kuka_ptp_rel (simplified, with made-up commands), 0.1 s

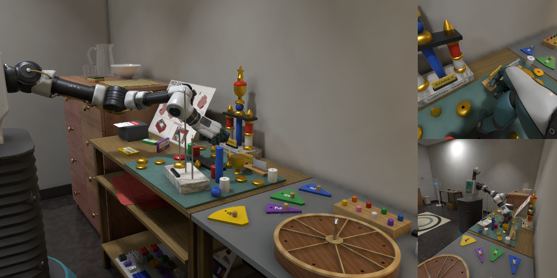R joints 163 113 55 -22 -67 0, -304 -788 814, 35 -41 -84, -77 -64 -1, 34, tips 15 13 109, 15 80 111, 6 44 74, -10 40 66, -21 39 60. Torso joints 184. Base. Camera -1496 -52 1210, 83 -49 -27, -51 -86 0

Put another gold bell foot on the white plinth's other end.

PTP_REL {A1 -0.28, A2 0.81, A3 -3.09, A4 2.72, A5 0.96, A6 -2.50}
GRIP(34.0)
